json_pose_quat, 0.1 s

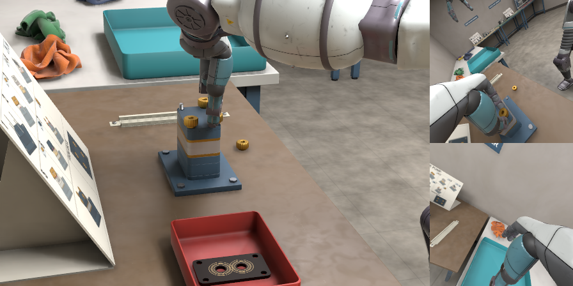R 545 -429 445, 0 0 -100, 100 0 0, 119, tips 21 -14 152, 30 130 154, 6 130 155. L 683 197 135, 2 0 -100, 14 99 0, 8, tips 21 -37 153, 24 -76 155, 9 -55 82. Camera 837 1342 585, -12 -91 -40, -99 13 1
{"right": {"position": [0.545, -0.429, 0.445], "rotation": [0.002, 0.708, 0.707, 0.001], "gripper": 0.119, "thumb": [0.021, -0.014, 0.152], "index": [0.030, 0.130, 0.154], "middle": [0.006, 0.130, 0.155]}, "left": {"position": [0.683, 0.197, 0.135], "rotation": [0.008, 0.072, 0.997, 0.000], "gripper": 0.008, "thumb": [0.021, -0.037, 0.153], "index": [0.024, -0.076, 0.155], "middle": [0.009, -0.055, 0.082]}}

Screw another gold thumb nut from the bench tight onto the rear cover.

{"right": {"position": [0.545, -0.429, 0.444], "rotation": [0.001, 0.707, 0.707, 0.001]}, "left": {"position": [0.681, 0.195, 0.135], "rotation": [0.003, 0.269, 0.963, 0.003], "gripper": 0.000, "thumb": [0.023, -0.052, 0.149], "index": [0.027, -0.060, 0.150], "middle": [0.009, -0.055, 0.079]}}
